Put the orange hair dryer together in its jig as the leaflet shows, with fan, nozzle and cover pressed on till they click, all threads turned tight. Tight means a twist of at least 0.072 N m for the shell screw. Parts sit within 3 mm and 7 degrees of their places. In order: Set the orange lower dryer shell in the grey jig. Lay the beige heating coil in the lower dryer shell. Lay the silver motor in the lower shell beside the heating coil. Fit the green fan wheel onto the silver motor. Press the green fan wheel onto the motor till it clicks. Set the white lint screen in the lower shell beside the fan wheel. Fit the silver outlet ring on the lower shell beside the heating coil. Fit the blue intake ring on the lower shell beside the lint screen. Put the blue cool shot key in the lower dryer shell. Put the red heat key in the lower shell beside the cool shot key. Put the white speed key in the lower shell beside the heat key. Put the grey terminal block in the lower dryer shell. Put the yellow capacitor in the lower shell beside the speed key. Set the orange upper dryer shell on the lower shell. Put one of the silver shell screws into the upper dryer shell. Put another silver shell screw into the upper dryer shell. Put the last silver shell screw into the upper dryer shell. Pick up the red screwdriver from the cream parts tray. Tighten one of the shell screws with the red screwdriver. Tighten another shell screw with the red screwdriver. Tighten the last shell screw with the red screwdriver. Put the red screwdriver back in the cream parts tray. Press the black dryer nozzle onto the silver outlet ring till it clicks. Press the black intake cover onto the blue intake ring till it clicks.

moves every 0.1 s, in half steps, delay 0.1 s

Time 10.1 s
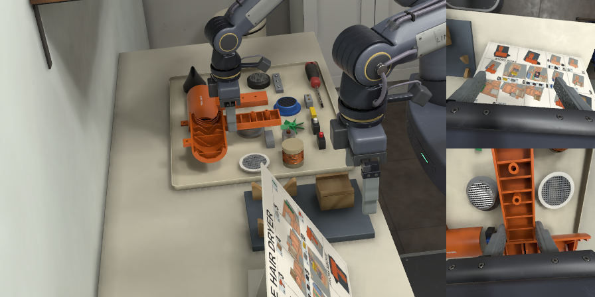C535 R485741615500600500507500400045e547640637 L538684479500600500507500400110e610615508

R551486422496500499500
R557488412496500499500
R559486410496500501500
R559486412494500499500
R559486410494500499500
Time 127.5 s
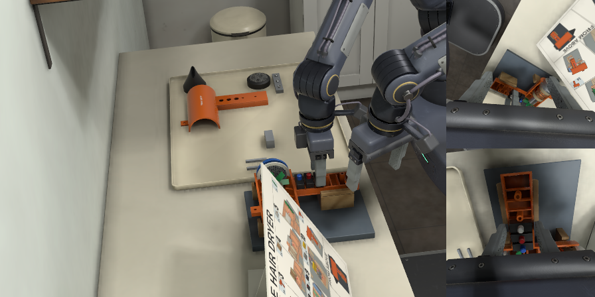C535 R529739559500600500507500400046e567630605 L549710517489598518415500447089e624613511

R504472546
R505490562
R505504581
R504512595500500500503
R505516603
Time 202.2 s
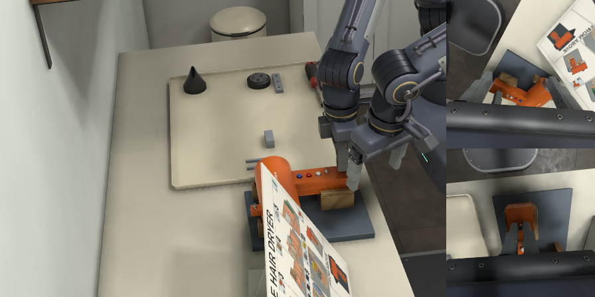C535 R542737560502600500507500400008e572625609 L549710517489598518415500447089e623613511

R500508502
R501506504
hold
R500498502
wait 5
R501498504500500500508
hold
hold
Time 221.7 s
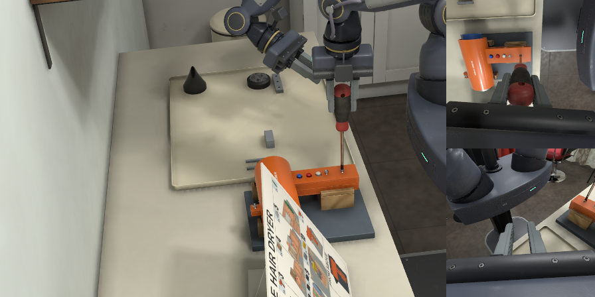C535 R538718621575544451446500416022e550637655 L541700560500600500599500484031e601612519

L502502502500608500500
L502502502500608500500
L502502502502610500500
L502502502502612500500
L504502501502610500500
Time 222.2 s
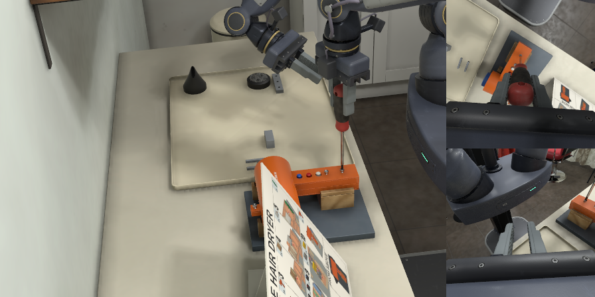C535 R538718621575544451446500416022e550637655 L541700560501600499540499408031e600613517

L504502501502610500500
L504502501500608500500e491506486
L504502501500608500500
L504502501502608500500
L504502501502610500500
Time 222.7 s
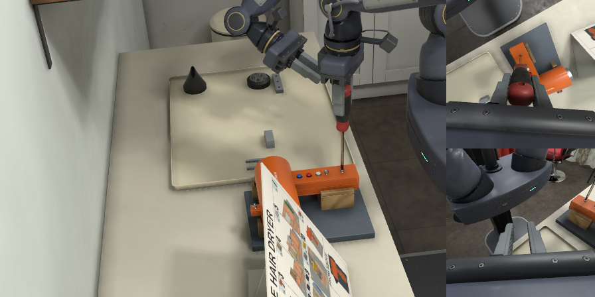C535 R538718621575544451446500416022e550637655 L541700560500600499445499417031e598614514

L504502501500608500500
L504502499500612500500
L504502499502608498500
L502502500502610498500
L504502499500608500500
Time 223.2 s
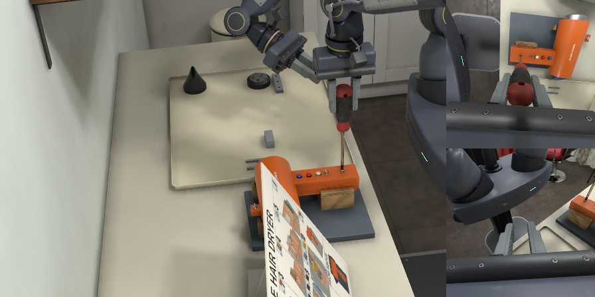C535 R538718621575544451446500416022e550637655 L542700560499600499400499502031e598615512

L504502499500610500500
L504502499500608500500
L502502500500610498500
L502502500500610498500
L502502498502604500500
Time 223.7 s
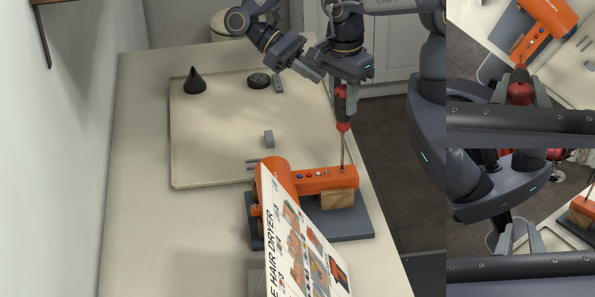C535 R538718621575544451446500416022e550637655 L542701560499600499446500584031e596617509

L502502498502564500500
L502502500500526500500
hold
hold
L504494499
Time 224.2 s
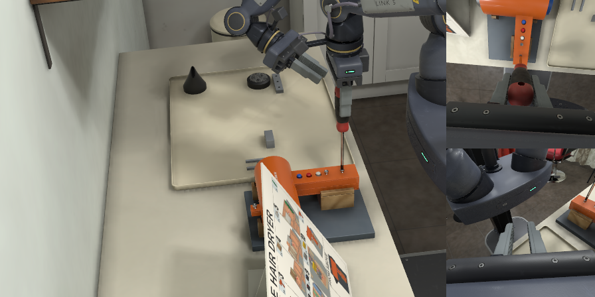C535 R538718621575544451446500416022e550637655 L542701560499600500493500600031e595618508

L504488499500492500500
L502488502500454500500
L502494502500412500500
L502498502500392500500
L502498502500388500500
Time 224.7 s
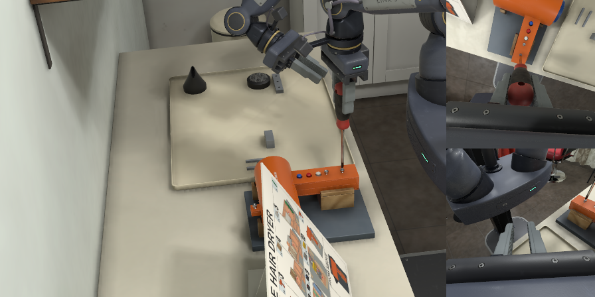C535 R538718621576544451446500416022e550637655 L542699560499600500461500592031e597617509

L502498502500390500500
L502498500500390500500
L502498500500388500500
L502498502500388500500
L502498502500388500500
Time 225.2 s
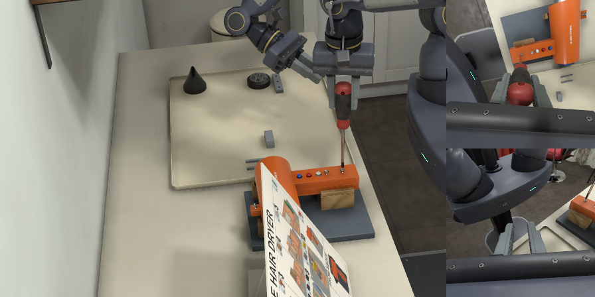C535 R538718621576544451446500416022e550637655 L542699560500600500401500514031e598615512

L500498500500388500500
L500500500500388500500
L500500502500386500500
L502498502500390500500e498500502
L502498500500390500500
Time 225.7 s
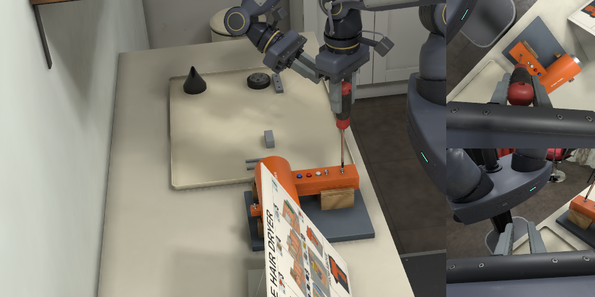C535 R538718621576544451446500416022e550637655 L541699560501600500439500421031e599614515

L500498498500388500500
L500498500500388500500
L502498500500386500500
L502498498500386500500
L502498498500388500500
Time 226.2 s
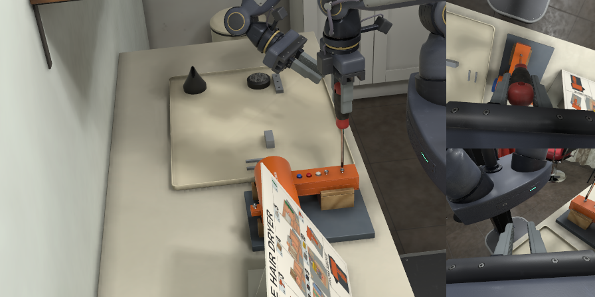C535 R538718621576544451446500416022e550637655 L541699560501600500537500407031e600613516

L502498498500386500500
L502498500500390500500
L502500500500394500500
L502502500500416500500
L502504500500448500500
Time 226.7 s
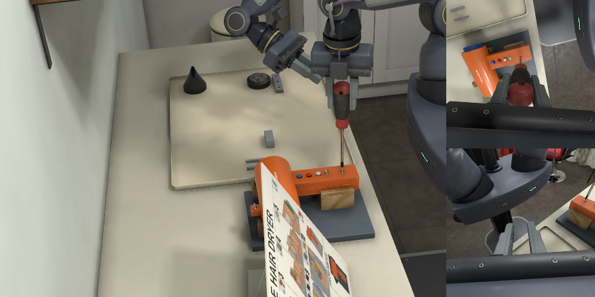C535 R538718621575544451446500416022e550637655 L541699560501600501598499483031e601613518

L504508499498474500500
L504508499498500500500
L502506500500542500500
L502502500502582500500
L502502502502602500500
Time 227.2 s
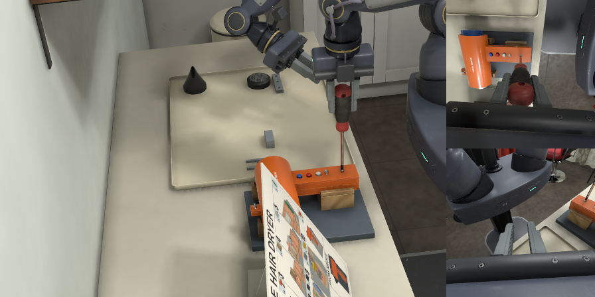C535 R538718621575544451446500416022e550637655 L541701560500600500600500494031e601612518

L502502502500608500500
L502502502500612500500
L502502502502610500500
L502502502502606500500
L502502502502610500500
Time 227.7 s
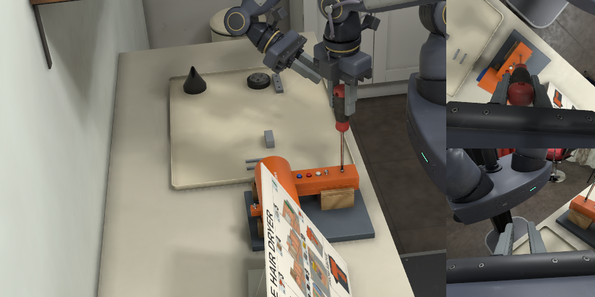C535 R538718621575544451446500416022e550637655 L541701560501600500553499415031e600613517

L502502502502610500500
L504502501500610500500
L504502501500608500500
L504502501502610500500
L504502501502606500500e489508486
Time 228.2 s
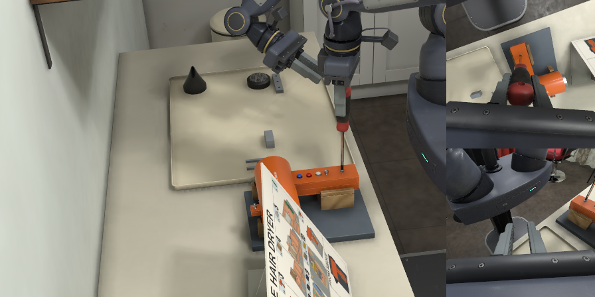C535 R538718621575544451446500416022e550637655 L541701560500600499458499409031e599614515

L504502501502610500500
L504502499502608498500
L504502499502610498500
L504502499500608500500
L504502499500610500500
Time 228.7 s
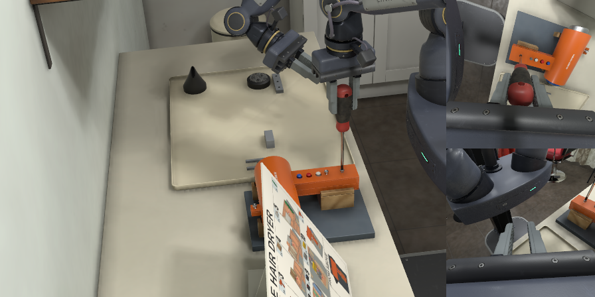C535 R538718621575544451446500416022e550637655 L542701560500600499401500483031e597615512

L504502499500610498500
L502502500500608498500
L502502500502610498500
L502502498502606500500
L504502499502608500500
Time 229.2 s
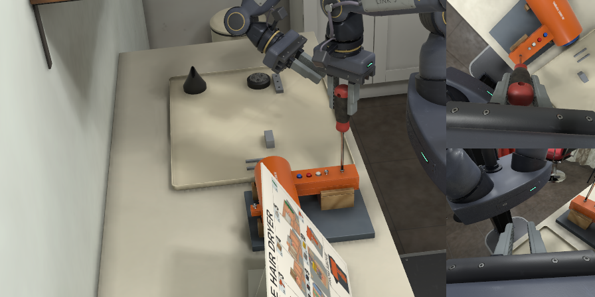C535 R538718621575544451446500416022e550637655 L542701560499600499432500573031e596617509

L502502500500602500500
L502502500500568500500
hold
hold
L502502500500502500500
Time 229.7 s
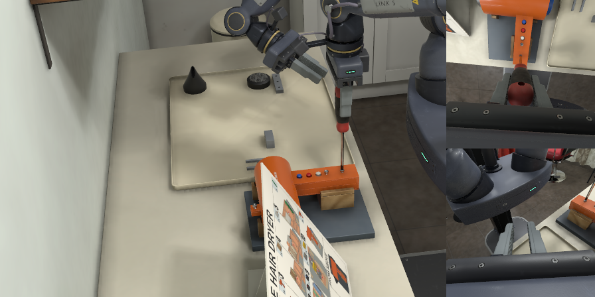C535 R538718621575544451446500416022e550637655 L542701560499600500492500600031e595618507

L502500500
L502494500
L502488500500494500500
L502488500500454500500
L502492502500412500500
L502498502500392500500
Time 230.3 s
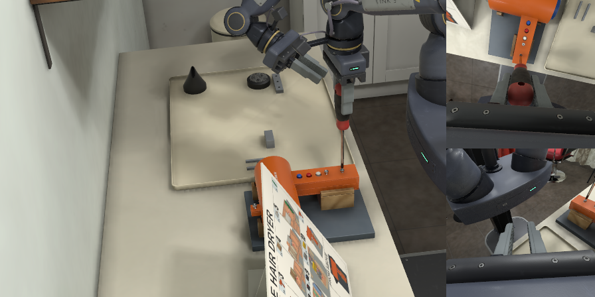C535 R538718621576544451446500416022e550637655 L542699560499600500471500596031e596618508

L502498502500386500500
L504498501500388500500
L502498502500386500500
L502500500500386500500
L502500500500388500500
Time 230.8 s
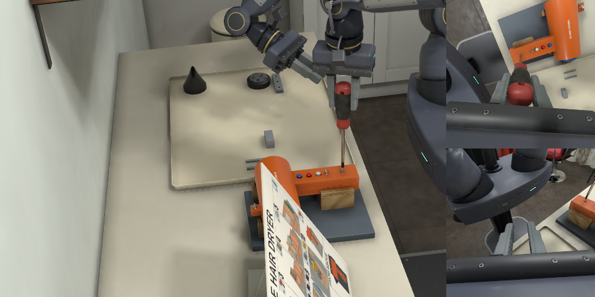C535 R538718621575544451446500416022e550637655 L542699560500600499403500523031e598616511

L502498502500388500500
L500498502500390500500
L500498500500388500500
L502498500500388500500
L502498500500388500500
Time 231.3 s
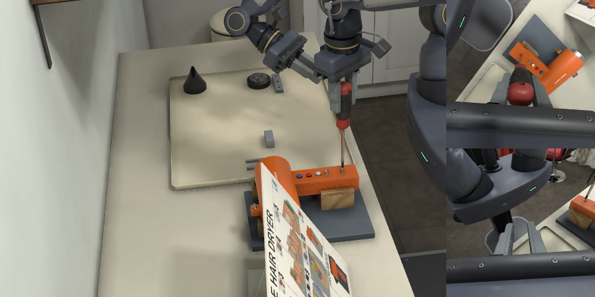C535 R538718621576544451446500416022e550637655 L542699560501600500430500428031e599614514

L500500500500388500500e498500502
L500500500500388500500
L500498500500386500500
L502498500500388500500
L502498500500388500500
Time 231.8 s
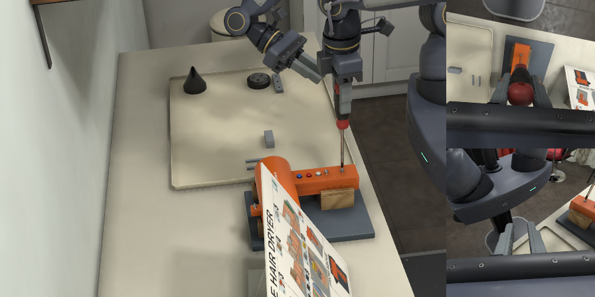C535 R538718621576544451446500416022e550637655 L541699560501600500526500403031e599614515

L502498498500388500500
L502498498500386500500
L502498498500386500500
L502500500500390500500
L502502500500418500500
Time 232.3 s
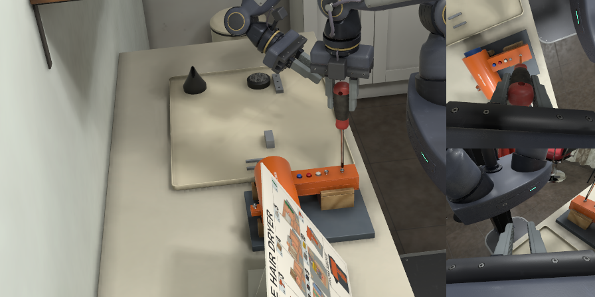C535 R538718621575544451446500416022e550637655 L541699560501600501596499474031e601613517

L504504499498450500500
L504506499498474500500
L502508500500498500500
L502506500500542500500
L502502502502584500500
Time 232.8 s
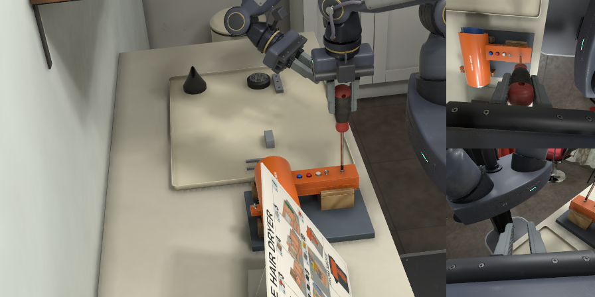C535 R538718621575544451446500416022e550637655 L541701560500600500600500501031e601612518

L502502502502602500500
L502502502502610500500
L502502502502610500500
L502502502502608500500
L502502502500608500500
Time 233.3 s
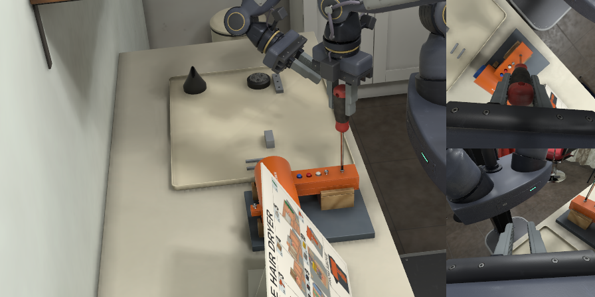C535 R538718621575544451446500416022e550637655 L541701560501600500561499420031e600613517

L502502502500608500500
L504502501502608500500
L504502501502608500500
L504502501502610500500e489508486
L504502501500608500500
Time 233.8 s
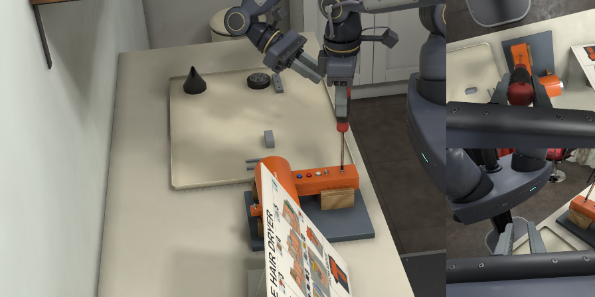C535 R538718621575544451446500416022e550637655 L541701560500600499468499405031e599614515

L504502501502608500500
L504502501502610500500
L504502501500608498500
L504502501500610498500
L504502499502610498500
